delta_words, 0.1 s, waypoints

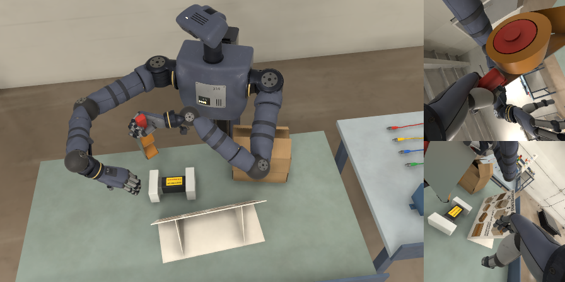R -368 1176 726, 1 100 0, 100 -1 6, 78, tips 15 1 124, 21 93 125, 4 93 125, -12 94 122, -27 95 107. L -331 1037 837, -68 17 -72, 74 15 -66, 0, tips 40 -72 100, 19 -34 76, 5 -33 74, -9 -29 70, -20 -31 77. Base. Camera 2273, -3 79 62, 100 4 0

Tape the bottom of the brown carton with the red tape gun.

R left 1 up 1 away 1 cw 1 open 1t500500500i500500500m500500500r500500500l500500500 L left 1 tipaway 1t496485486i501500498m500499497r500500497l501500496 B495500514
